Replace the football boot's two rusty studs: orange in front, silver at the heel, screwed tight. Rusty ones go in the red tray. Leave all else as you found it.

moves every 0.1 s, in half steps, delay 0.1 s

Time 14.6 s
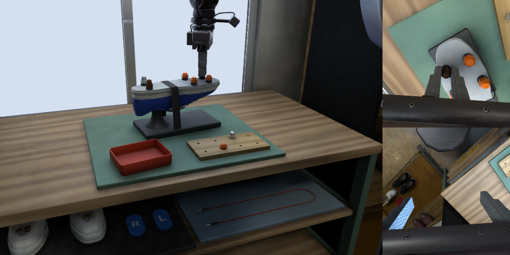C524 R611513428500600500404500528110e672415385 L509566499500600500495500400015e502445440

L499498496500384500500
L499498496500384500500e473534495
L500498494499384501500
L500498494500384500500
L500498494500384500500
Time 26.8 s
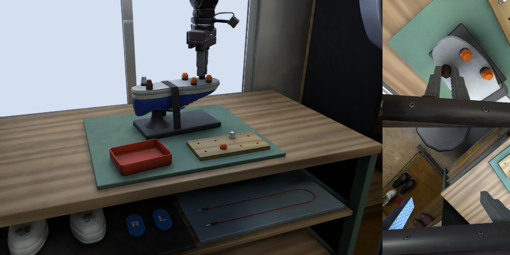C524 R611513428500600500404500527110e672415385 L508566499500600500468500405015e505444441

L501496499500394500500
L501496499501386501500
L501496499501384501500
L501496499500384500500
L500496497500384500500
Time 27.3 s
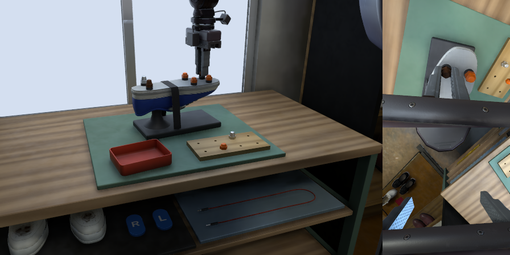C524 R611513428500600500404500527110e672415385 L508566499500600499574499433015e495451438

L500496497501384501500
L501496499501384501500e479532495
L501496499500384500500
L501496499501384499500
L501496499501384501500
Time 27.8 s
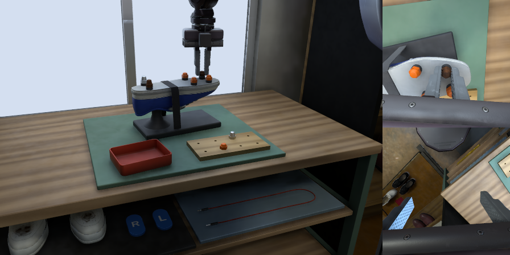C524 R611513428500600500404500527110e672415385 L508566499501600500593500537015e489459436

L501496499501384501500
L501496499500384500500
L501496499500384500500e500508503
L501496499501384501500e504498504
L501496499501384501500
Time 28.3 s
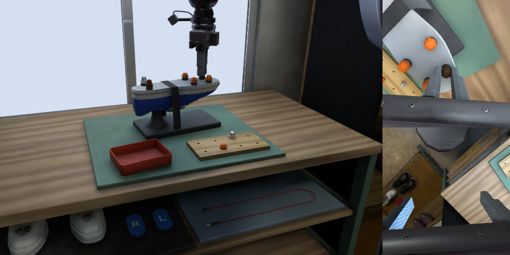C524 R611513428500600500404500527110e672415385 L508566499500600500508500600015e487462435

L501496499500384500500e507498507
L501496499500384500500
L501494499501384501500e506494503
L500494497501384501500
L501494499500386500500e506498506
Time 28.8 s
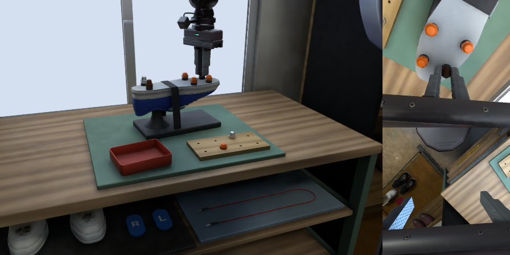C524 R611513428500600500404500527110e672415385 L508566499500600500414500551015e487462435

L501492499500390500500
L501492499501404501500
L501492499501442501500
hold
hold
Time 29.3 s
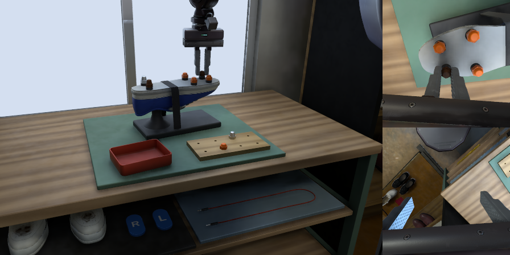C524 R611513428500600500404500528110e672415385 L508566499500600500401500485015e487463435

hold
L501498496500500500500
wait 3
L501498496500500500511
hold
hold
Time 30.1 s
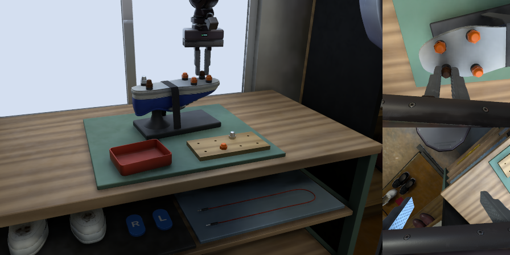C524 R611513428500600500404500527110e672415385 L508566499500600500401500484015e487464435

hold
hold
hold
L501496499500516500500e510490507
L501494499500554500500e517476509
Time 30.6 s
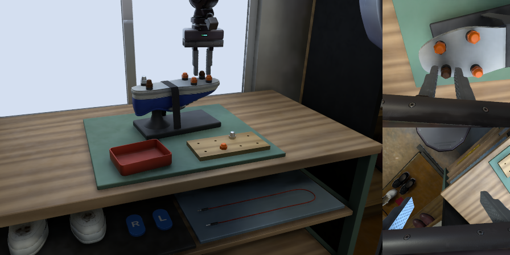C524 R611513428500600500404500527110e672415385 L508566499500600500401500489026e487463435

L501492499500588500500
L500494497500606500500
L500496497500612500500
L500498497501616499500
L500498497501616499500
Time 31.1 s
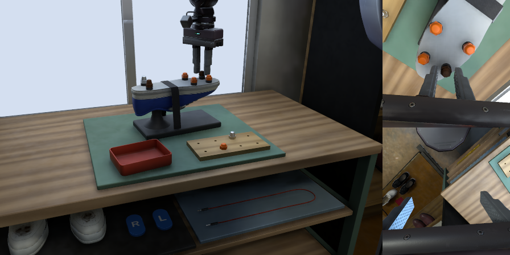C524 R611513428500600500404500528110e672415385 L508565499500600500436500577026e491456436

L501498496501616501500
L501496499501616501500
L503498497500616500500
L503498497500616500500
L500498497500616500500
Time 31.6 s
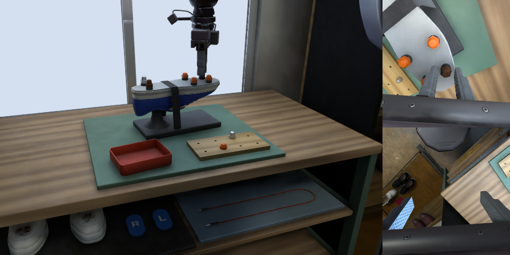C524 R611513428500600500404500527110e672415385 L508566499500600500531500595026e496450438

L500498497500616500500
L500498497500616500500e524486510
L501496496500616500500e508498506
L500498497501616499500e500504503
L501498499501616499500e500504503
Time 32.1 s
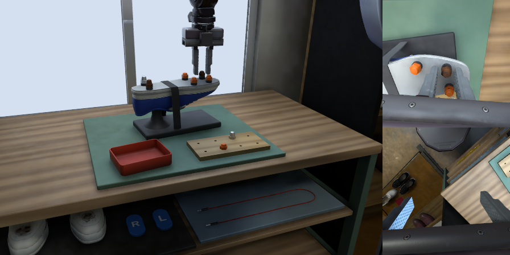C524 R611513428500600500404500528110e672415385 L508566499500600500600500503026e502445440

L500498497500616500500e503504506
L501498496500616500500e506502506
L503498497500616500500e504502504
L503498497500616500500e504504504
L500498497500616500500e504504504
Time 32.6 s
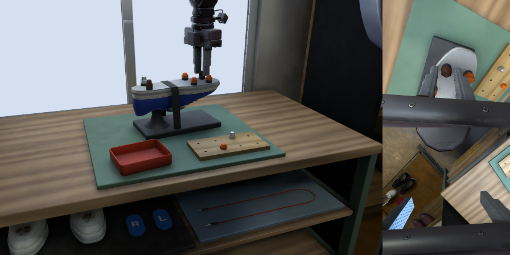C524 R611513428500600500404500528110e672415385 L508566499500600499546499411026e502445440

L500498497500614500500e501504504
L501498499500606500500
L500498497500584500474
L501498496500548500500
L503496497500518500500
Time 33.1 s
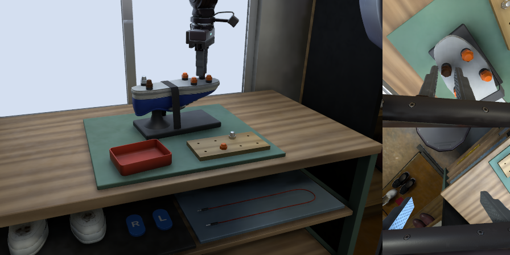C524 R611513428500600500404500527110e672415385 L508566499500600499465499406026e505443441

hold
hold
hold
hold
hold
hold
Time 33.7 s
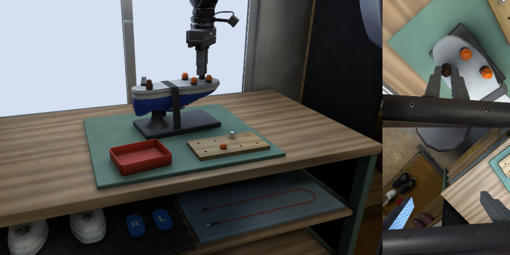C524 R611513428500600500404500527110e672415385 L508566499500600499463499407015e506443441

L501498496503458500500e480516497
L501498496503414500500
L501498499500394500500
L501498499500386500500
L501498499501384501500
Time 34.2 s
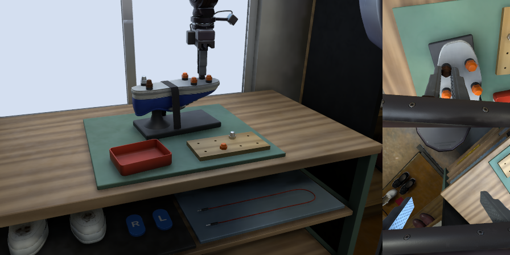C524 R611513428500600500404500527110e672415385 L508566499500600499538499407015e498448439

L501498499501384499500
L501498499501384499500
L501498499501384501500
L501498499501384501500
L501498499500384500500e482534498
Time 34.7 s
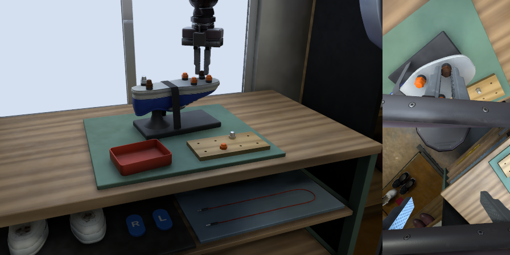C524 R611513428500600500404500528110e672415385 L508566499500600500600500493015e491455437

L501500499500384500500
L501500499501384501500
L500500497501384501500
L499500499500384500500
L499500499500384500500e501508504
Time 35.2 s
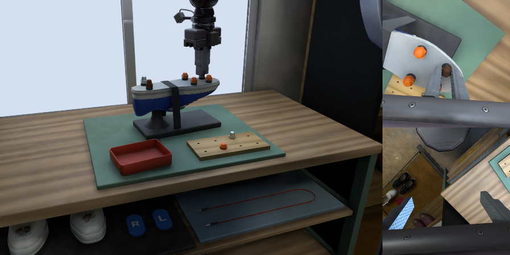C524 R611513428500600500404500528110e672415385 L508566499500600500550500586015e487462435

L499500499501384501500
L500500497501384501500e504500504
L500498497500382500500e508492506
L500498497500384500500
L500498497500384500500e506498506
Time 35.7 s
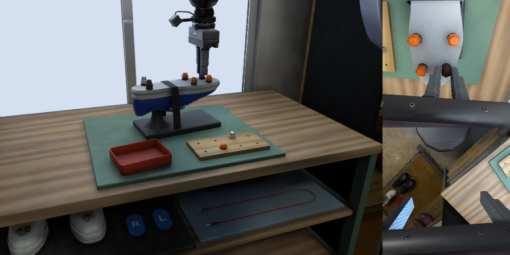C524 R611513428500600500404500528110e672415385 L508566499500600500444500583015e487462435

L500496497500384500500
L500496497500386500500e506500506
L500496497500390500500
L500494497500404500500
L500494497500442500500
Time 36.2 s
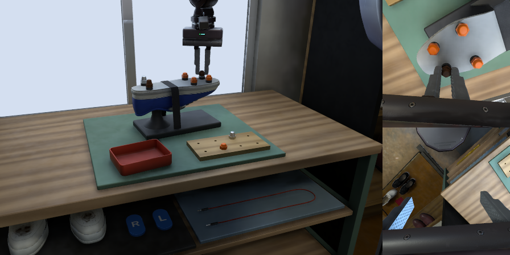C524 R611513428500600500404500527110e672415385 L508565499500600500400500494015e487463435

hold
hold
L501494496501500501500
hold
hold
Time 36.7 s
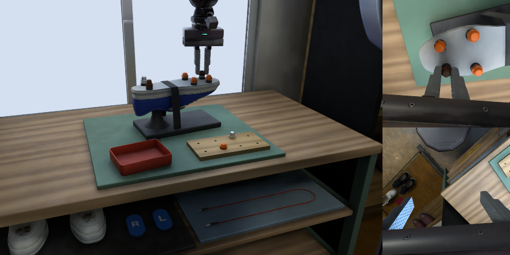C524 R611513428500600500404500528110e672415385 L508565499500600500401500485015e486463435

hold
L501492496
hold
hold
L501496496
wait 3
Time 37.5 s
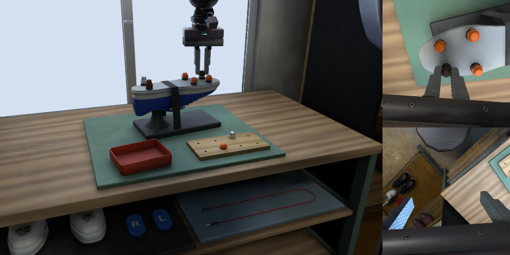C524 R611513428500600500404500527110e672415385 L508565499500600500401500485015e486463435

L501498496
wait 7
L501498496500500500511
hold
hold
hold
L501496499500504500500
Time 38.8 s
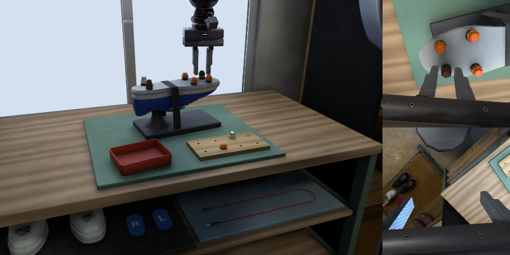C524 R611513428500600500404500527110e672415385 L508566499500600500401500485026e486463435

L501494499500538500500e515480510
L501494499500576500500
L500494497500600500500
L501496496500610500500
L501496499500614500500
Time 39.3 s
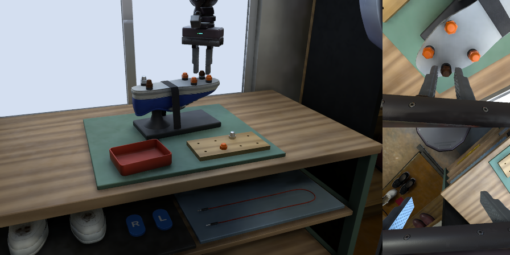C524 R611513428500600500404500528110e672415385 L508565499500600500416500554026e489458436

L500498497500616500500
L501498496500618500500
L501498496500616500500
L501498499500616500500
L501498499501616499500
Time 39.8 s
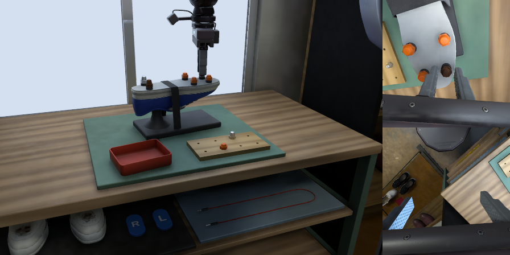C524 R611513428500600500404500527110e672415385 L508565499500600500512500599026e495451438

L501498496501616499500
L501498496501616501500
L501498499501616501500
L501498499500616500500e520492509
L501498496500616500500e504504504
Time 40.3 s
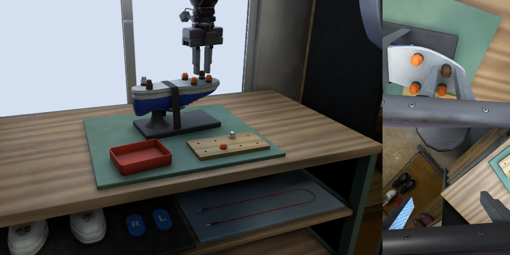C524 R611513428500600500404500527110e672415385 L508565499500600500590500543026e502445440

L500498497500616500500e501504504
L500498497500616500500e503504506
L501498496500616500500e503504506
L501498496500616500500e501506504
L501498499500616500500e501506504
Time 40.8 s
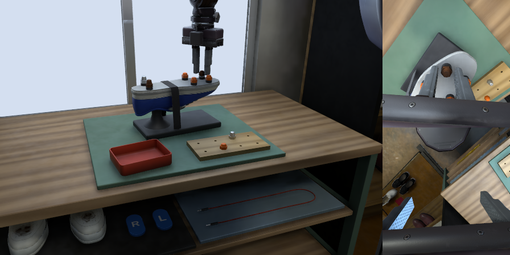C524 R611513428500600500404500527110e672415385 L508565499500600500571500430026e502445440

L501498499500616500500e503506506
L501500496500616500500e504502504
L501500496500608500500e508500506
L501498499500596500474
L501496499500564500500
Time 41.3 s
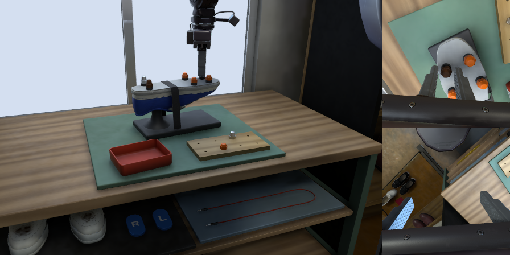C524 R611513428500600500404500527110e672415385 L508566499500600500475500403026e504444440

L501496496500528500500
hold
L500498497
hold
hold
